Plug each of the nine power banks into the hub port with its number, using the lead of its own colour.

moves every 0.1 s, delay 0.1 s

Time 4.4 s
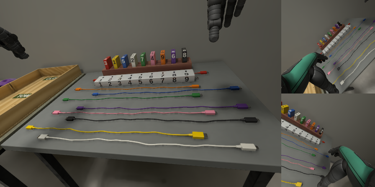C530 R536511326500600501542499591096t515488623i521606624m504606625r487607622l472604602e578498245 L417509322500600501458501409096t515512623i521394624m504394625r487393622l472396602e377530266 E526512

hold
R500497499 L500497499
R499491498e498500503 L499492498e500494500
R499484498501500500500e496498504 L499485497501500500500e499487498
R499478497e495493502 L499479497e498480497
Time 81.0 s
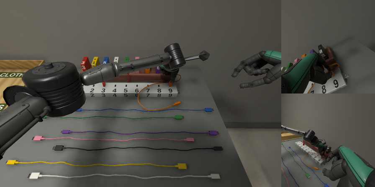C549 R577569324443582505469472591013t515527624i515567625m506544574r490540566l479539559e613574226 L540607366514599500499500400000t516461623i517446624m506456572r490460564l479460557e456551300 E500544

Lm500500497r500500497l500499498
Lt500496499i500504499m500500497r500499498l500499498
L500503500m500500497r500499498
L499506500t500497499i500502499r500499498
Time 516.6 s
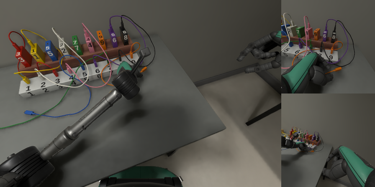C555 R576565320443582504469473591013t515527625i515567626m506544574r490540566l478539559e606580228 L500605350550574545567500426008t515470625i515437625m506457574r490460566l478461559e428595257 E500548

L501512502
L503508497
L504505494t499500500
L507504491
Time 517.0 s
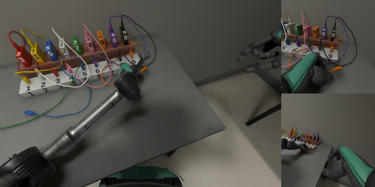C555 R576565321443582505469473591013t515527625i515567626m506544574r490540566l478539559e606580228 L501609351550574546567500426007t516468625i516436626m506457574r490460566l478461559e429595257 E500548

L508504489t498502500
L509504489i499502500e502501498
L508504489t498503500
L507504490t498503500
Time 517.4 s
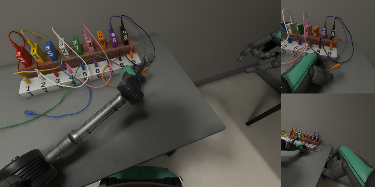C555 R576565321443582504469473591013t515527625i515567626m506544574r490540566l478539559e606580228 L504609348550574546567501426008t516469624i515435626m506457574r490460566l478461559e430596256 E500548

L507505490t498502500i499503499
hold
Li500504499
Li500503499
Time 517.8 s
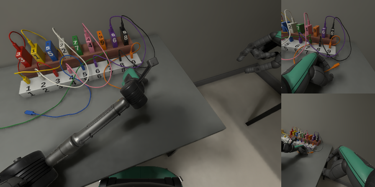C555 R576566321443582504469473591013t515527625i515567626m506544574r490540566l478539559e606580228 L506609345550573546567501426008t515469624i515436626m506457574r490460566l478461559e431596255 E500548

hold
Lt497502500
Lt498501500
L501504499t499495499i500506499m500500499r500500499l500500499
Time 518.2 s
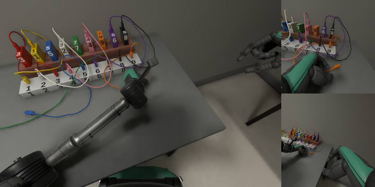C555 R576565321443582504469473591013t515527625i515567626m506544574r490540566l478539559e606580228 L506609345550574546567500426007t516469624i515438625m506457574r490460566l478461559e431596255 E500548

Lt500490497i502511497m500500497r500500497l501500497
Lt500487496i502513496
Lt499491498i501507498m500500497r500500497l501499497
Lt499499500i500499500m500500497r500500497l501500498
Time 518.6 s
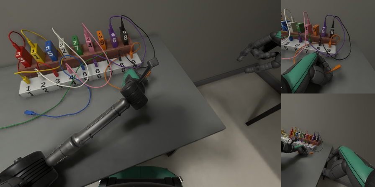C555 R576565321443582504469473591013t515527625i515567626m506544574r490540566l478539559e606580228 L506609344550574545567500426000t517462622i517446623m506457572r490460564l479461557e431596255 E500548

Lt498506502i499492502m500500497l500500498
Li499494502r500499498l500500499
Lm500500501r500499501l500500501
Lm500500502r500500502l500500502
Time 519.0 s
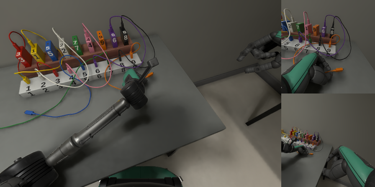C555 R576565321443582505469473591013t515527625i515567626m506544574r490540566l478539559e606580228 L506609345550574545567500426000t517463623i517443624m507457568r490460561l479460555e431596255 E500548

Lm500500503r500500503l500500503
L500501500t498503501
L500496502
L501492505499502501500
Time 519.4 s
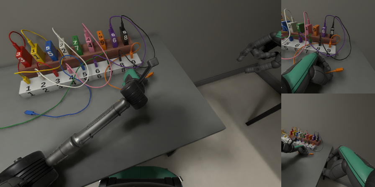C555 R576565321443582504469473591013t515527625i515567626m506544574r490540566l478539559e606580228 L506609345550574545567500426002t516466624i516441625m507457571r491459564l479460558e431596255 E500548

L506489510500505500500t499502501i499497501m500500502r499500502l500500502
L510491513500508500500t499503500i499496500
L511494513500509500500m500500502
L509496510500507500500r500501501l500501500
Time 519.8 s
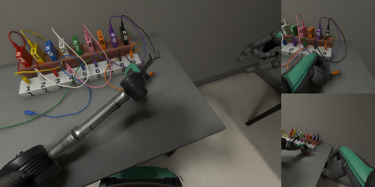C555 R576565320443582504469473591013t515527625i515567626m506544574r490540566l478539559e606580228 L509605348553574541561500421006t515468624i515438625m507457573r490459565l478460559e432595258 E500548

L505497506500504500500
hold
hold
hold
L501505497
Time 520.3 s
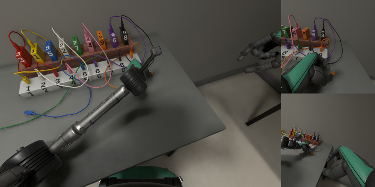C555 R576565320443582504469473591013t515527625i515567626m506544574r490540566l478539559e606580228 L511605350555575538557500418008t515470624i515437625m507457574r490460566l478461559e432594261 E500548

L502509495500499500500
L502512495e499502496
L501511497e498501498
L500508499
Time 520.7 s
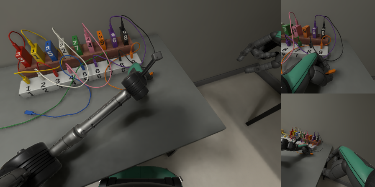C555 R576565320443582504469473591013t515527625i515567626m506544574r490540566l478539559e606580228 L512609349555574539558500418008t515469624i515437625m507457574r490460566l478461559e432595260 E500548

hold
hold
Li500500501
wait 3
Lt498500501i499499500
hold
hold
Li499499500
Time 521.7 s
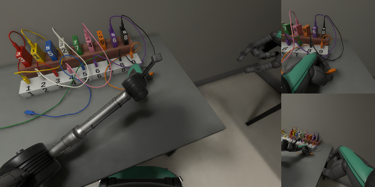C555 R576565321443582505469473591013t515527625i515567626m506544574r490540566l478539559e606580228 L512609349555574539558500418007t516469625i515437625m507457574r490460566l478461559e432595260 E500548

Lt497501500
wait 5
Lt496502499
hold
Li499498500
hold
hold
hold
Lt496501501
hold
hold
hold
hold
Lt496503500
hold
hold
hold
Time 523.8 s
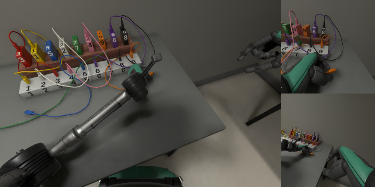C555 R576565320443582505469473591013t515527625i515567626m506544574r490540566l478539559e606580228 L512609349555574539558500418007t515469624i515437626m507457574r490460566l478461559e432595260 E500548

Li499499501
hold
Lt495503501
hold
hold
hold
hold
Lt495503500
Li499498500
hold
hold
hold
Lt495504500i499498500
hold
hold
Li499498500
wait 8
L500504500
L501501499
L502498497i500499500
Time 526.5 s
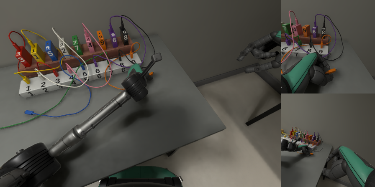C555 R576565320443582505469473591013t515527625i515567626m506544574r490540566l478539559e606580228 L512608349555574539558500418008t515469624i515436625m507457574r490460566l478461559e432595260 E500548

L503494492
L504492488i500501500
L503493491t501500500
L502497496t504498500
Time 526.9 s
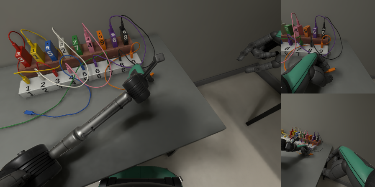C556 R576565320443582504469473591013t515527625i515567626m506544574r490540566l478539559e606580228 L513606345555575538558500418011t510473625i515436625m507457574r490460566l478461559e432595259 E500548

Lt504497500
L500500500
hold
hold
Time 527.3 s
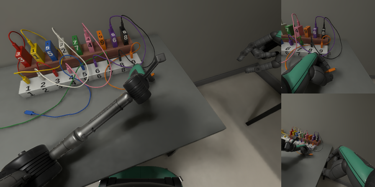C556 R576565320443582504469473591013t515527625i515567626m506544574r490540566l478539559e606580228 L513606345554575538558500418008t514470624i515436625m507457574r490460566l478461559e433595258 E500548

hold
hold
hold
hold
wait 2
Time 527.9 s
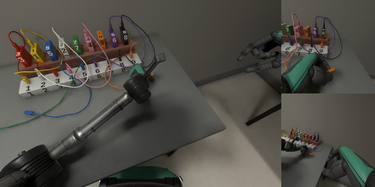C556 R576565320443582504469473591013t515527625i515567626m506544574r490540566l478539559e606580228 L513606345554575538558500418008t514470624i515436625m507457574r490460566l478461559e433595258 E500548

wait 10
L501501498t501503500i500497500
L503501496
L504501495
L503501495t500501500
L500497496
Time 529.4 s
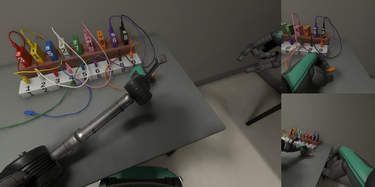C556 R576565320443582504469473591013t515527625i515567626m506544574r490540566l478539559e606580228 L514606344555575538558500418012t515472625i515434625m507457574r490460566l478461559e433596258 E500548

L497493497
L495488497
L494487496e494498502
L495487496
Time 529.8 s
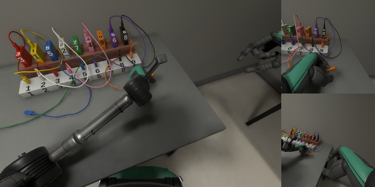C556 R576565320443582504469473591013t515527625i515567626m506544574r490540566l478539559e606580228 L513604342554575538558500418012t515472624i515434625m507457574r490460566l478461559e433596257 E500548

L495490497
L498494499
L499498500
L500499500
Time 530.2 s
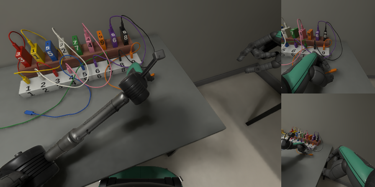C555 R576565320443582504469473591013t515527625i515567626m506544574r490540566l478539559e606580228 L511600341554575538558500418012t515472624i515434625m507457574r490460566l478461559e431595258 E500548

hold
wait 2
L501503504500499500500t500498500i500501500
L502507507500498500500t500494499i500506499m500500499r500500499
L504511510500498499500t500497500i500502500m499500500r500499500
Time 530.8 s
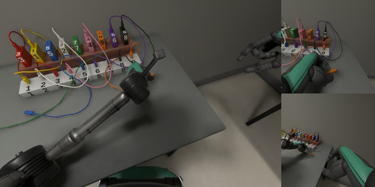C555 R576565320443582504469473591013t515527625i515567626m506544574r490540566l478539559e606580228 L511601343554575539559500419010t515470624i515435625m507457574r490460566l478461559e432595258 E500548

L504512511501498499500t500497499i500502499
L503512510501498500500t500494499i501505499m500500499r500500499l501499499
L502512507500498500500t500501500i500500501m500500501r500501500l501500500
L501512504
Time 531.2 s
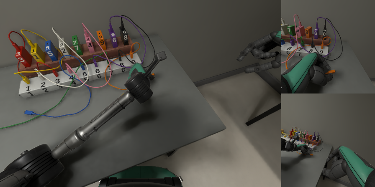C555 R576565320443582504469473591013t515527625i515567626m506544574r490540566l478539559e606580228 L513605346553574541561500420003t515466623i516439624m506457573r490460565l479461559e434595259 E500548

L500510501m500500501r500500501l500500501
L500506500
Li500500499
hold
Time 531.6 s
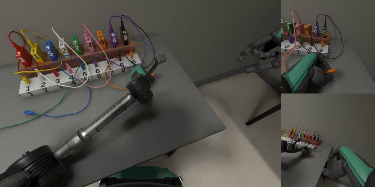C555 R576565320443582504469473591013t515527625i515567626m506544574r490540566l478539559e606580228 L513609347554574541561500421007t515469624i516437626m506457574r490460566l479461560e435596258 E500548

Li499500499
Lt499498500i499502500
Lt499496500i500503500
hold
Lt499496500i500504500
Lt499496500i500504500
